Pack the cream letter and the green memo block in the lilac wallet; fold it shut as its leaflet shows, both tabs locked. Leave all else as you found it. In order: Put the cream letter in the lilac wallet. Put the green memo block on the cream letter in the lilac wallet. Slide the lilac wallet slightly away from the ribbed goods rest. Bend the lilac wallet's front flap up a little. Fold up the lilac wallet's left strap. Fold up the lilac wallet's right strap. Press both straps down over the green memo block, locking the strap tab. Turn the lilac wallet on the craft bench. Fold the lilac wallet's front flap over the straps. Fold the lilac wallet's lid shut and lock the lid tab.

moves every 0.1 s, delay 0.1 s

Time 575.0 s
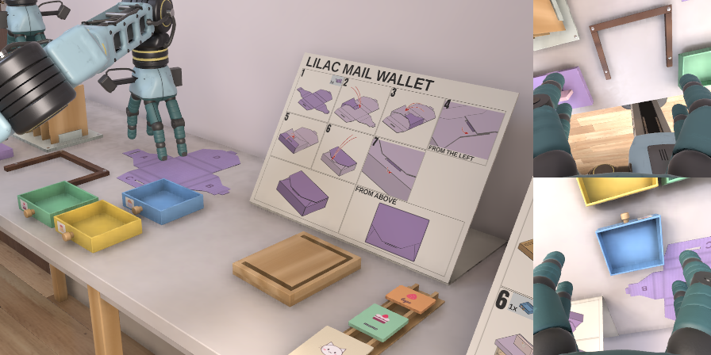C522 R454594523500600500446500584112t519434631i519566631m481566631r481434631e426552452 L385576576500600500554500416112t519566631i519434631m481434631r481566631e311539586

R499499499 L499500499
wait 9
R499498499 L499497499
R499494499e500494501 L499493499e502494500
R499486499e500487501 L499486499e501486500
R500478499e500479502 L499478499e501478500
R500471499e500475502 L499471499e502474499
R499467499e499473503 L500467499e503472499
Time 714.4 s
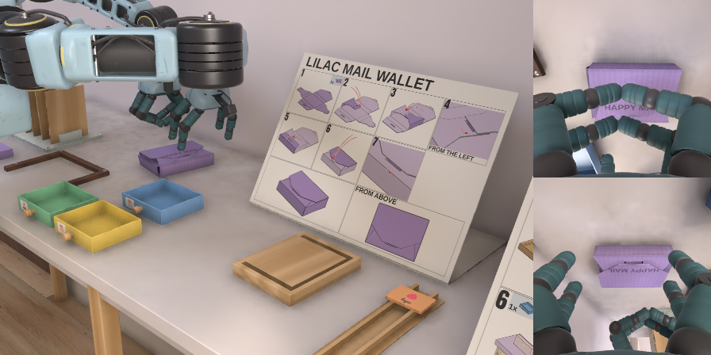C522 R472604570481595527418500442097t519443631i519556631m481557631r481444631e482545479 L443606586497600506582499558000t519508611i519492611m481488610r481504610e379530617

R512483500 L462477492t500545520i500454521m500460521r500549521
R505491500497500497500r500499500 L469483494t500541511m500462513e483482509
L480490496t500523502i500473503m500475504r500529503e490489505
Lt500510499
Lt500503499
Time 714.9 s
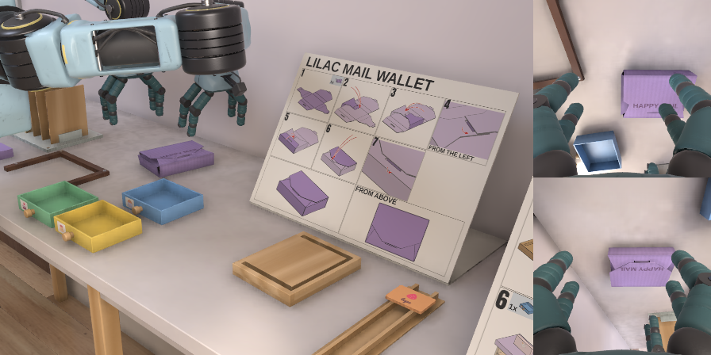C522 R475600570485597522418500442099t519442631i519558631m481558631r481442631e483542481 L432599583497600506582499558097t519557631i519444631m481444631r481555632e372523621

Lt500501500
hold
Lm500499500
hold
hold
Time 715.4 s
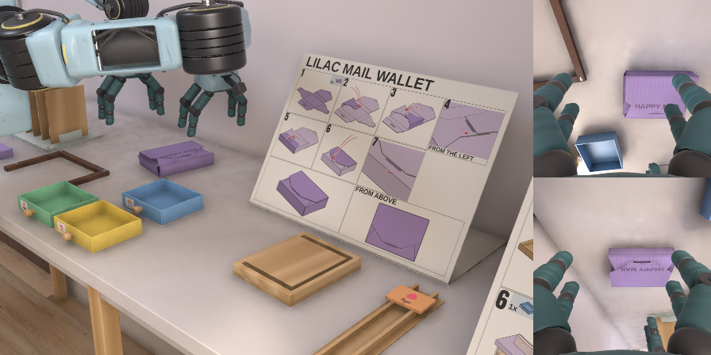C522 R475600570485597521418500442099t519442631i519558631m481558631r481442631e483542481 L432599583496600505582500558100t519558631i519442631m481442631r481557631e372523621

L499499500
hold
hold
hold
hold
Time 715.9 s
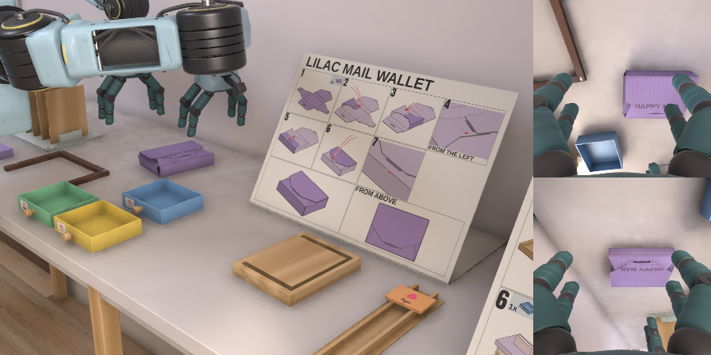C522 R475600570485597521418500442099t519442631i519558631m481558631r481442631e483542481 L432599584496600505582500558100t519558631i519442631m481442631r481557631e372523621

done
